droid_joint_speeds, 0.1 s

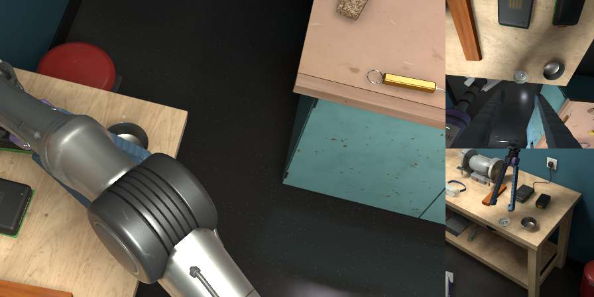R joints -13 63 57 -22 87 -26, 794 18 159, -33 -46 -82, 73 -68 8, 113. Torso joints 329. Camera 265 291 1512, 34 -31 -89, -53 -85 10

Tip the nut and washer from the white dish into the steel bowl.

[-0.16, 0.52, -0.47, -0.34, 0.29, -0.48, 0.43, 0.000]
